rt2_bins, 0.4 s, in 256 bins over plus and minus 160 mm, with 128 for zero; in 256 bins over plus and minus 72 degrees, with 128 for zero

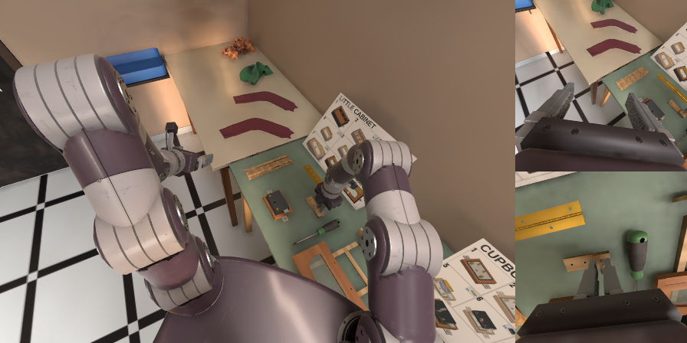R 491 -87 52, -1 0 -100, -72 -69 0, 14. L 396 366 311, 75 7 -66, 5 -100 -5, 94. Base. Camera 12 25 866, 56 19 -81, 32 -95 0

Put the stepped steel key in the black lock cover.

0 128 128 128 128 128 128 254 128 128 128 128 128 128 0 128 128 128
